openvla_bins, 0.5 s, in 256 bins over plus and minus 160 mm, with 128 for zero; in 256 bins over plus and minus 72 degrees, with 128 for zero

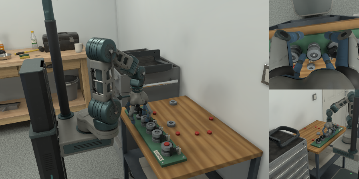R 23 151 1294, 5 91 40, 55 -36 75, 85, tips 0 -52 158, 52 0 157, 0 52 158, -52 0 158. Base. Camera 714, -3 -92 -39

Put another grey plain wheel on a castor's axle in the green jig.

160 93 164 128 128 128 134 128 128 128 128 128 128 128 128 128 128 128 128 128 128 128
